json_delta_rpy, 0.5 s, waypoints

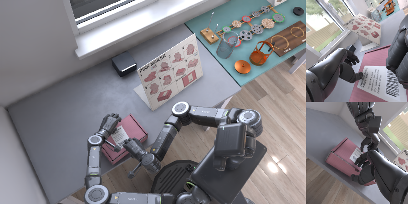R 390 151 89, 24 -5 -97, 96 -13 24, 34, tips 15 22 124, 21 71 126, 4 72 125, -13 72 122, -28 74 109. L 537 96 102, 13 -39 -91, -30 86 -41, 34, tips 15 -23 124, 21 -72 125, 4 -72 126, -12 -73 122, -27 -75 109. Base. Camera 95 399 1428, 26 -36 -89, -75 -66 5

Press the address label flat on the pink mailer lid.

{"right": {"position": {"x": 13.6, "y": -8.0, "z": 20.0}, "grip": 0.37, "thumb": {"thumb_x": 0.2, "thumb_y": 0.1, "thumb_z": 0.0}, "index": {"index_x": 0.0, "index_y": 0.3, "index_z": -0.1}, "middle": {"middle_x": -0.5, "middle_y": -0.7, "middle_z": 0.2}, "ring": {"ring_x": 0.0, "ring_y": 0.3, "ring_z": 0.0}, "little": {"little_x": 0.2, "little_y": 0.4, "little_z": 0.0}}, "left": {"position": {"x": -0.5, "y": -1.5, "z": -2.5}, "rotation": {"roll": -0.1, "pitch": 0.0, "yaw": -0.1}, "grip": 0.39, "thumb": {"thumb_x": 0.1, "thumb_y": 3.1, "thumb_z": 0.9}, "little": {"little_x": 0.0, "little_y": -0.1, "little_z": 0.0}}, "base": {"forward": 0.0, "left": -0.2, "turn_left": 0.0}}
